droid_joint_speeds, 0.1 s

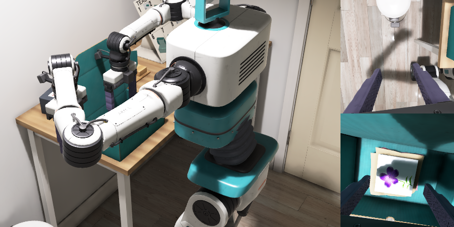R joints 86 7 -94 95 -95 86 -92, 389 39 111, 1 0 -100, 0 -100 0, 109. L joints 88 86 -78 129 -85 97 -131, 321 362 198, 0 1 -100, 11 -99 -1, 64. Torso joints 371. Base. Camera -549 1179 1106, 45 -69 -57, -84 -54 0

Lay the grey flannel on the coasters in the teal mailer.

[0.14, 0.29, 0.12, 0.33, 0.14, 0.13, 0.02, 0.39, 0.00, 0.00, 0.00, 0.00, 0.00, 0.00, 0.00, 0.50, 0.000, 0.000, 0.000, 0.00]
